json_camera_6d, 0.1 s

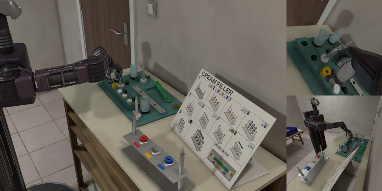R -153 -88 1624, 1 86 52, 67 -39 64, 38, tips 12 14 104, 20 65 105, 5 64 105, -8 34 56, -18 32 50. Base. Camera 862, -1 -85 -52
{"arm": {"position": [-0.153, -0.088, 1.624], "rotation": [-0.746, -0.340, 0.573, 0.666, -0.387, 0.637], "gripper": 0.038, "thumb": [0.012, 0.014, 0.104], "index": [0.020, 0.065, 0.105], "middle": [0.005, 0.064, 0.105], "ring": [-0.008, 0.034, 0.056], "little": [-0.018, 0.032, 0.050]}, "base": [0.000, 0.000, 0.000]}

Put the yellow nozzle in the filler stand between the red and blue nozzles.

{"arm": {"position": [-0.151, -0.087, 1.623], "rotation": [-0.745, -0.339, 0.574, 0.667, -0.394, 0.633], "gripper": 0.037, "thumb": [0.012, 0.014, 0.104], "index": [0.019, 0.065, 0.105], "middle": [0.005, 0.064, 0.105], "ring": [-0.008, 0.034, 0.055], "little": [-0.018, 0.032, 0.049]}, "base": [0.000, 0.000, 0.000]}
